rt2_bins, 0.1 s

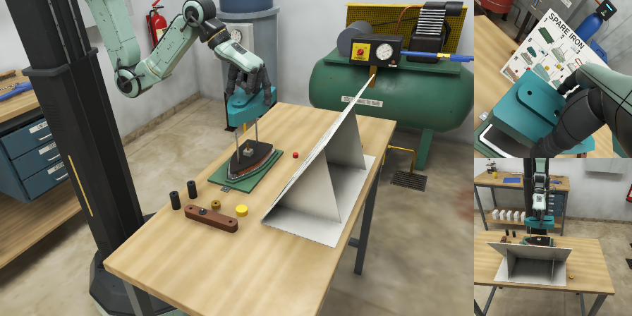R 516 -92 1044, -1 -4 -100, 97 -24 0, 69, tips 21 -4 150, 19 115 150, 8 54 76, -14 52 67. Base. Camera 693 -1002 1433, -20 82 -54, 98 20 -7

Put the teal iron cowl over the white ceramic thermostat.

0 126 126 121 129 128 125 136 128 128 128 128 128 128 128 128 128 128 128 128 128 128 128
